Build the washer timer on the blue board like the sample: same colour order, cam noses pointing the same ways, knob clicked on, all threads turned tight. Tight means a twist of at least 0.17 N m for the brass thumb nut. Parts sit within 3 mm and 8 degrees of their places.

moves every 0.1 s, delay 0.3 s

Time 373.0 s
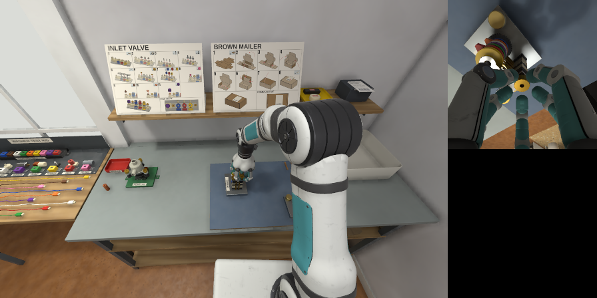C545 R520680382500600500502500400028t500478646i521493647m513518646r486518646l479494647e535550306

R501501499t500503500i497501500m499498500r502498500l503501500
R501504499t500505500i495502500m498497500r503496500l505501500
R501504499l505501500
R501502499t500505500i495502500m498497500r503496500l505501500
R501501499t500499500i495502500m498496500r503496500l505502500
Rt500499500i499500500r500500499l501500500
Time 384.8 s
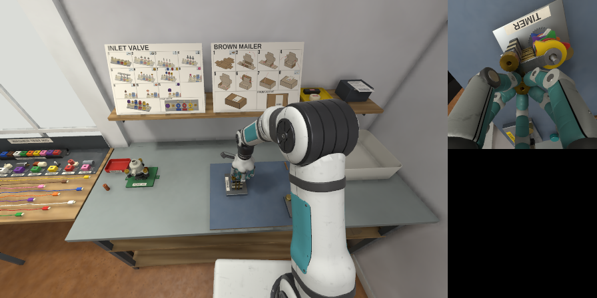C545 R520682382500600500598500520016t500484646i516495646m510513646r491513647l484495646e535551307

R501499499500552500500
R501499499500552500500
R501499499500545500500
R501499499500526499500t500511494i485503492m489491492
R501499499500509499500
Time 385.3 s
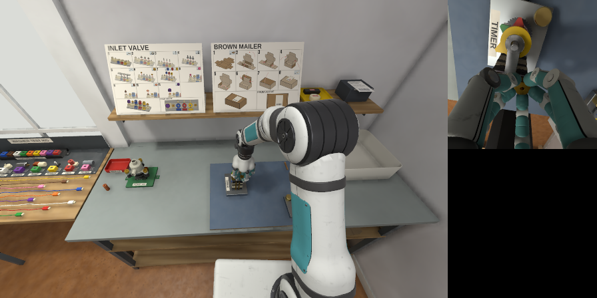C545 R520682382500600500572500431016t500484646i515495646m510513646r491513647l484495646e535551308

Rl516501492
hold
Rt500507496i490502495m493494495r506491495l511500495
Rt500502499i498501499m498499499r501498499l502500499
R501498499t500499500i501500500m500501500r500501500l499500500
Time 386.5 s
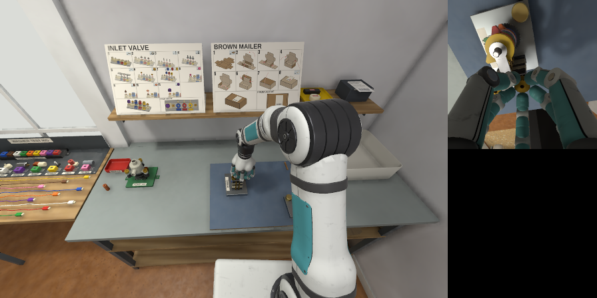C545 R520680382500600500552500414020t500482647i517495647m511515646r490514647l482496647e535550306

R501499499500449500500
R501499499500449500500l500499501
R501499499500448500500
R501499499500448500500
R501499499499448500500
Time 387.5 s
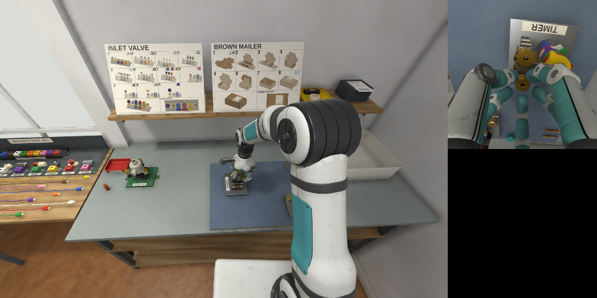C545 R520680382501600500563500578028t500478646i521493647m513517646r487518646l479493647e535550306

R501499499500448500500
R501499499500449500500
R501499499500449500500
R501499499500448500500
R501499499500448500500
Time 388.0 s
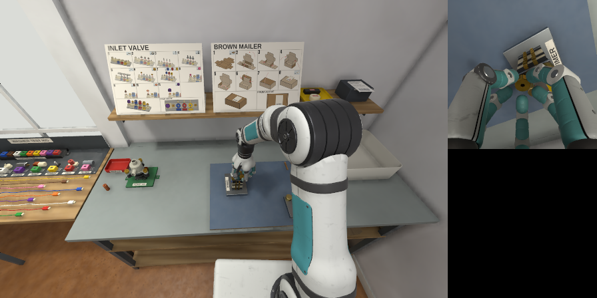C545 R520680382500600500472500596028t500478646i521493647m513517646r487518646l479493647e535550306

R501499499500448501500
R501499499500448501500
R501499499500449500500
R501499499500449500500
R501499499500448500500
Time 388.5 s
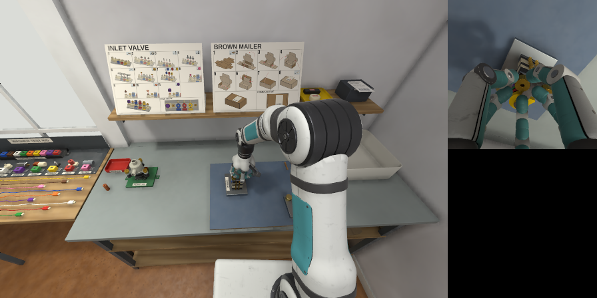C545 R520680382500600500405500531028t500478646i521493647m513517646r487518646l479493647e535550306

R501499499501448500500
R501499499501448500500
R501499499500449500500
R501499499500449500500
R501499499500448500500
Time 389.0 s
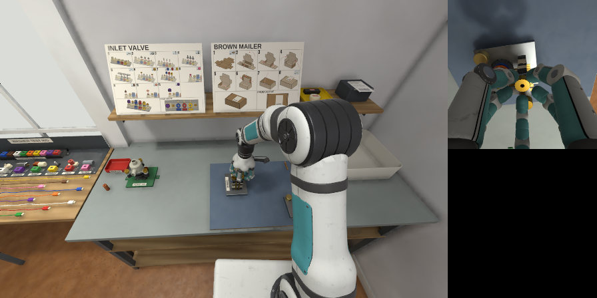C545 R520680382500600500420500440028t500478646i521493647m513517646r487518646l479493647e535550306

R501499498500458500500
R501499499500478500500
R501499499
hold
hold
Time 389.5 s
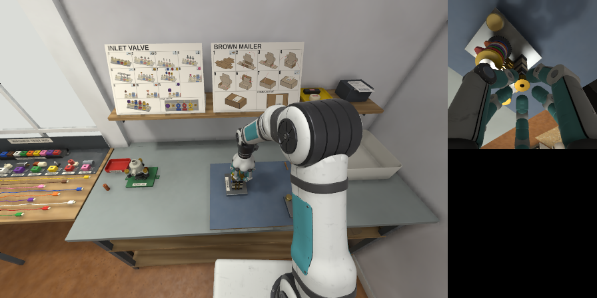C545 R520680382500600500498500400028t500478646i521493647m513517646r487518646l479493647e535550306

R501501499t500503500i497501500m499498500r502498500l504501500
R501504499t500505500i495502500m498497500r503497500l506502500
R501504499m497497500r503496500
R501502499t500505500i495502499m497497500r503496500l506502499
Rt500499500i495502500m497496500r501498500l501500499
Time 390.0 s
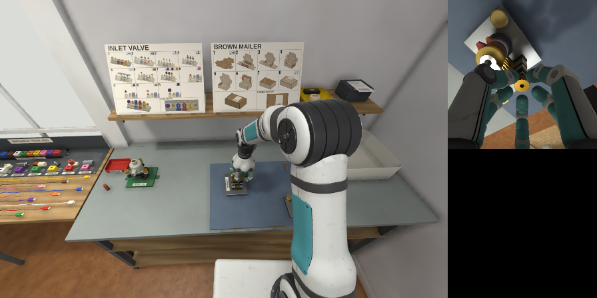C545 R520681382500600500503500400026t500480647i520493647m512517646r487517647l480494647e535550306

Rt500501499i498501499m499499499r501498499l503501498
Rt500508496i489503494m494491494r507490494l512504494
R501501499500503500500t500515491i481506487m489485488r512483487l521507487
R501500499500521500500t500514493i483506489m490486490r511485489l520506489
R501500499500541500500t500514492i481507488m489485489r511483488l521506487
R501499499500550500500t500513493i483507489m490486490r509484489l520505488
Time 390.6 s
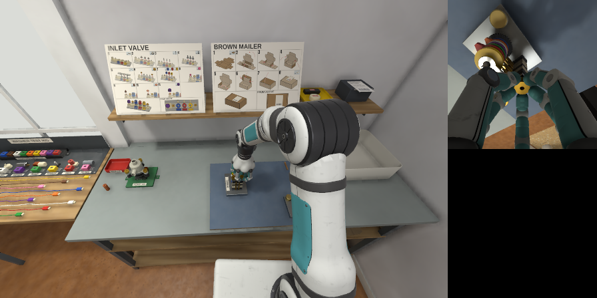C545 R520682382500600500503500400018t500483646i515495647m510514646r490514647l484495647e535551307

R501499499500552500500t500514492i481508487m488484488r510481487l522506486
R501499499500552500500t500516490i479509485m487482486r512479485l524506484
R501499499500552500500t500517490i478509484m486481485r512478484l525507483
R501499499500551500500
R501499499501551500500
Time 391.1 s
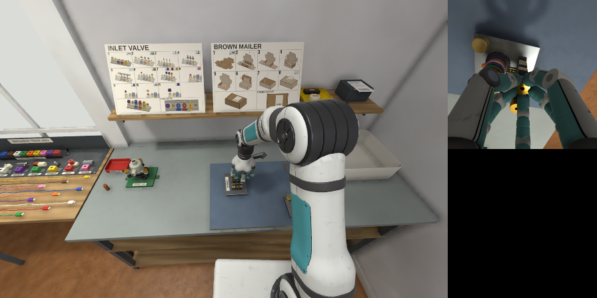C545 R520682382500600500431500427017t500484646i514494646m509513645r491514646l485496646e535551307

R501499499501552500500
R501499499500552500500
R501499499500552500500
R501499499500552500500
R501499499500552500500
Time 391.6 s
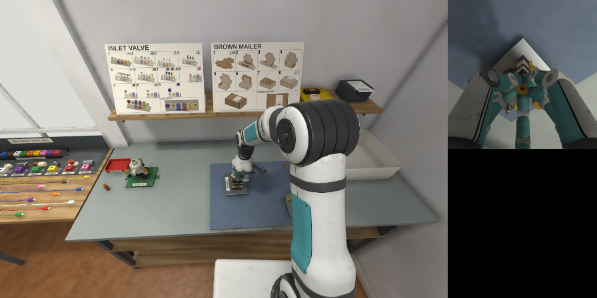C545 R520682382500600500401500515016t500484646i514495646m509513645r491514646l485496646e535551307

R501499499500552501500i478510484r511477484l526506483
R501499499500551501500
R502499499500551500500
R502499499500552500500
R502499499500552500500
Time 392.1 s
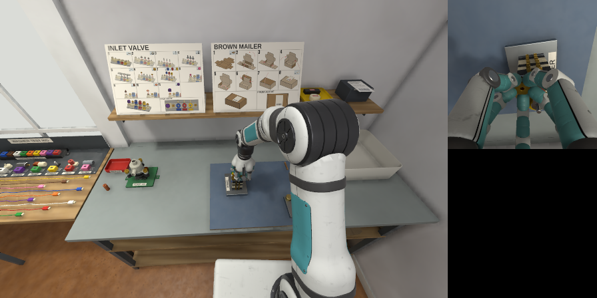C545 R520682382500600500456500590016t500484646i514495646m509513645r491514646l485496646e535551307

R502499499500552500500
R501499499500552500500
R501499499500552500500i479513484m484484486r510477484l525503484
R501499499500552500500i479516484m482485485l526500484
R501499500501552500500i480517484m480486485l526498484
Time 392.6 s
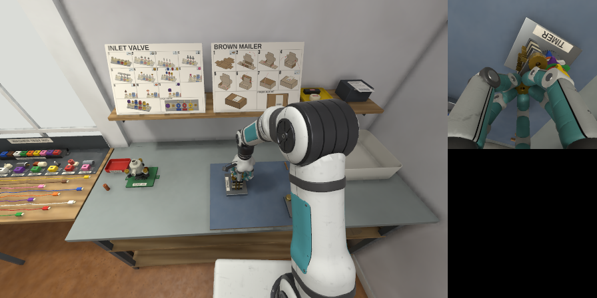C545 R520682382500600500548500588016t500484646i514492646m511511645r492514646l485497646e535551307

R501499500501552500500
R502499500500546500500i480518484l526496484
R502499500500538500500i480519484m479487485r509478485l527494484
R502499500500534500500i481521483m478488485l527493484
R502499499501533500500m477489486l527491484
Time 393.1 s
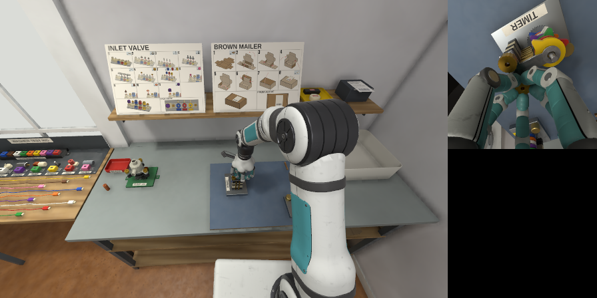C545 R520682382500600500600500506016t500485646i513490646m513510645r492513645l485500646e535551308

R502499499501534500500i481522483m476489485
R502499499500534500500i481523483m476490485l528489483
R502499499500534500500i481524483m475491485r507477485l528487483
R502499498500533500500i481519483m474492485r506475484l526498483
R500500495499522500500t500513492i486513489m480491488r508473483l516520487
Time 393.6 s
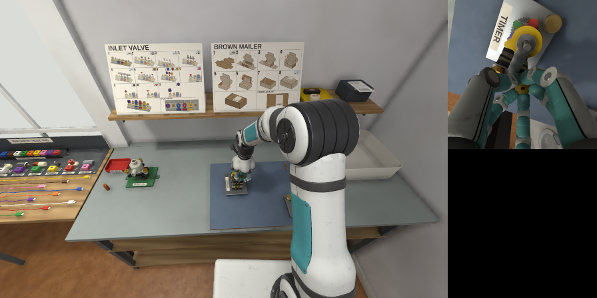C545 R520682382500600500588500453016t500484646i514490646m514509645r493514645l485500646e535551307

R498502495499509500500t500514491i484502489m494484489
Rt500513492i485499490m495484490r513481485l515519487
Ri484500490r514480485l517519487
Ri484502489m493485489l518517486
Rt500508494i489500492m496488492r511483488l514515489
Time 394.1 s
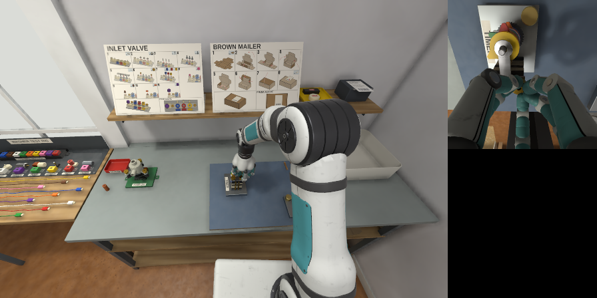C545 R520681383500600501564500423011t500488644i509502642m502511642r491514646l492485644e535551307

R497503495t500498499i501496499m502498499r504493495l503511496
R497502495t500490503i511493504m508506504r497502500l492506502
R497501495t500489504i512493505m509508505r496504501l489505503
R499497497t500490504m508507504r494505502
R500492499i506497502m506505502l494503501
R501489499m503501501r499501501
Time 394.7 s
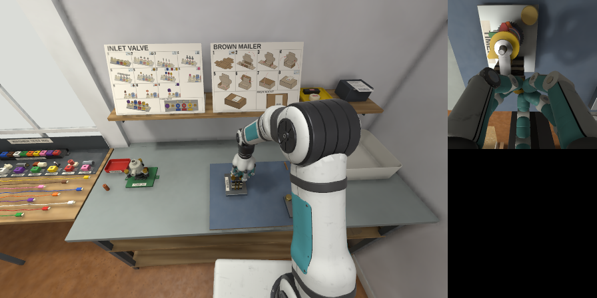C545 R520681382500600500564500423015t500485644i514497644m506512644r491515645l486489645e535551307

R501489499i501499500m501500500
R501493499r500499500
R501497499
hold
hold
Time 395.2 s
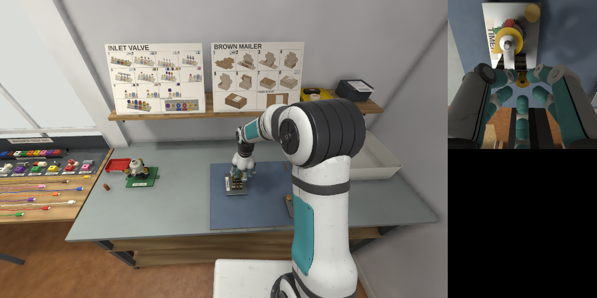C545 R520677382500600500564500423029t500478647i521493647m513518647r487518647l479493646e535549305

R501505499500479500500
R501510499500457500500
R501509499500448500500
R501503499500448500500
R501499499500448501500
R501498499500448501500
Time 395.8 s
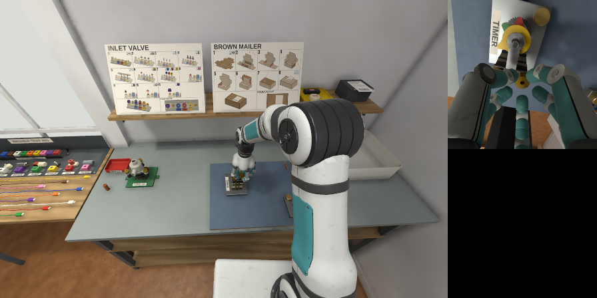C545 R520679382500600500585500447029t500478647i521493647m513518647r487518647l479493646e535550306

R502499499500448500500
R501499499500448500500
R501499499500448500500
R501499499500448501500
R501499499500448501500
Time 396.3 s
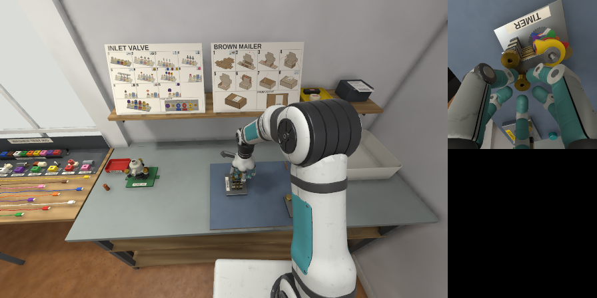C545 R520680382500600500592500540029t500478647i521493647m513518647r487518647l479493646e535551307

R501499499500448500500
R501499499500449500500
R501499499500465500500
R501499499500486500500
hold
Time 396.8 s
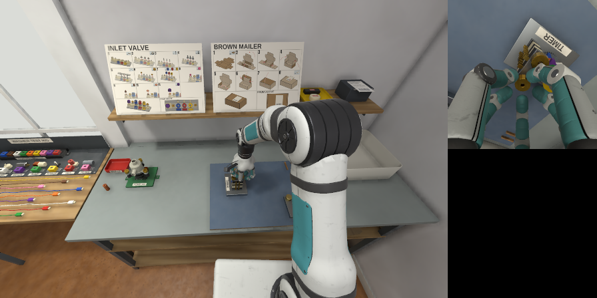C545 R520680382500600500510500600029t500478647i521493647m513518647r487518647l479493646e535551307

hold
R501502499t500502500i499500500m499499500r501499500l501500500
R501504499t500505500i496502500m497496500r503496500l504501500
R501504499t500506500i495502500
R501503499t500506500i495502500m497496500r504495500l505502500
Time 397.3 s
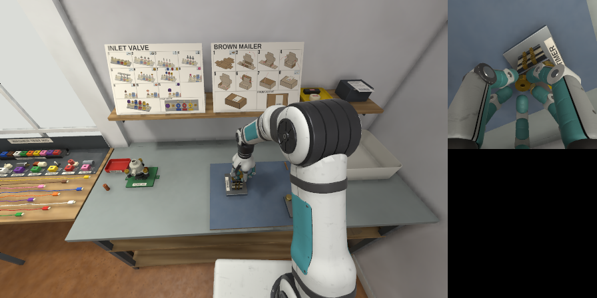C545 R520681382500600500488500599028t500478647i521493647m513518647r487518647l479493646e535551307

Rt500501500i495502500m497496500r504495500l505502500
Rt500500499i499500500m500499500r501499499l505502500
Rt500503499i498501499m499498499r502497498l501500499
Rt500511495i489504493m493491493r508490493l510503494
Rt500517491i479507487m487483487r513482487l518506487
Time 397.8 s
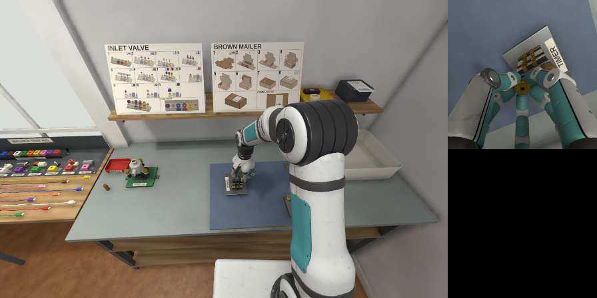C545 R520682382500600500488500599020t500482648i517495648m510514648r489514648l484495647e535551308

R501499499500502500500t500520488i474509483m484478483r517477482l524508484
R501499499501515500500
R501499499501528500500i476508484l523506484
R501498499500535500500i477510484m485480484r516479483l523505485
R501498499500536500500i477513483m482481483r514478483l524502485
R501498499500536500500i479516483m480483483r512477483l524499485
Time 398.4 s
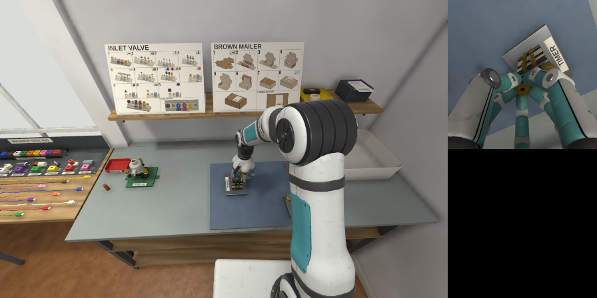C545 R520682382500600500497500600016t500484647i515494646m510513646r490513647l485496646e535551308

R500498500500537500500i480519484m477485483r509475483l524496486
R500498500501537500500i482521484m475487483r506474484l524492486
R500498501501535500500i484524485m473488483r503472484l524489486
R501498500500522500500m473491485r502471484l526489485
R503498499500509500500i485521486m473493486r501469483l527494484
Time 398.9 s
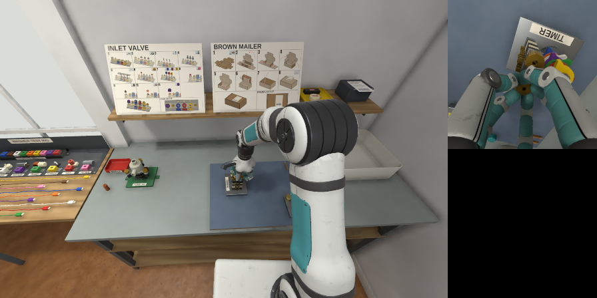C545 R520683381500600499559501581017t500485646i511488645m516508646r498516646l486503645e535551308

Rt501517490i486522487m473494486r499468483l528493483
Rt501517490m472495486l529493483
Rt501513492i488516490m479494489r501474487l523498487
R503497498t500505497i496505497m494497497r501492496l508499496
Rt500499500i500500499m500501500r500501500l499500500
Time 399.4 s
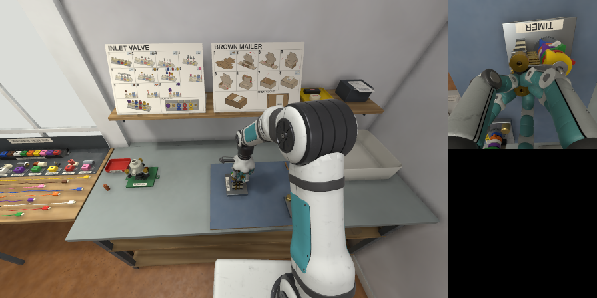C545 R520683382500600499582500558015t500486646i511491645m514505645r498517646l483497646e535551308

R503496499i501500500m500501500
R502495499m499502500r498500500l499499500
R502492499t500500499i500502499r498500500l499499500
R502490499t500498499i502501499m500503499r497502500l497499500
R501489499t500495499i506501500m500507500r494503500l496498500
R501490499t500495500i506502501m499508501r492501500l498497500
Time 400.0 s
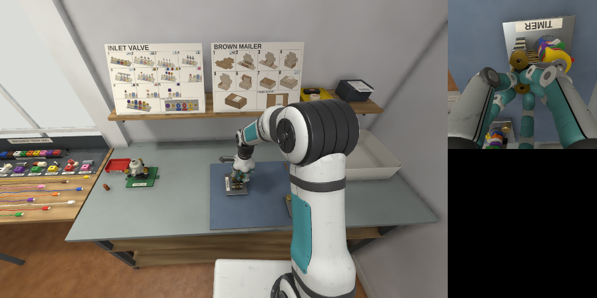C545 R520681382500600500582500557020t500483647i513489646m517507645r498518646l482497646e535551307

R501493499i506502502m498508502r493500501
Ri503502501r495499500l500498500
Ri502501501m499503501r497499501
Rm499502500r498499500
R503500499t500498500i503500500m500503500r497501500l498499500
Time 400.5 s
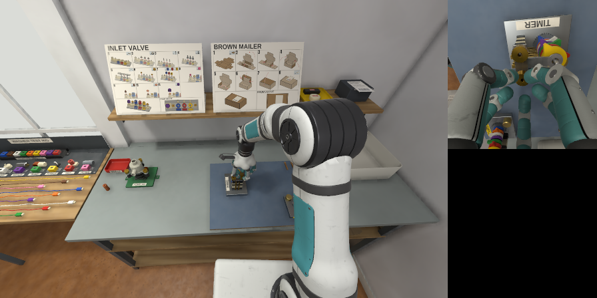C545 R520677382500600500582500557027t500478646i519492646m514515646r490519646l479494646e536549305

R513500499t500494500i506499500m503506500r496504500l494498500
R526499500500499500500t500491500i509498500m505508500r494507500l491497500
R543499500i508498500r495507500l492497500
R554500500500498500500
R559501500500498500500i503499500
R560502501501498500500
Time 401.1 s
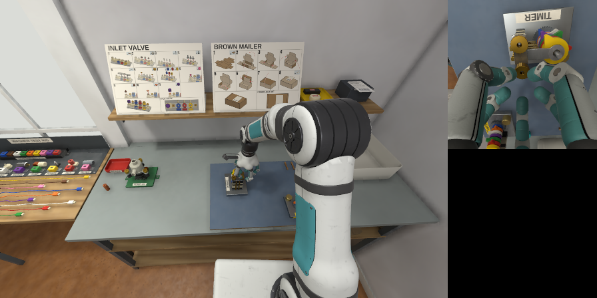C545 R527677382500600500581500558041t500471646i526491646m517523646r483523646l473492646e540549305

R560504501501497500500
R560505501500497499500
R560506501500497499500
R559508501500497499500
R558511500500497499500
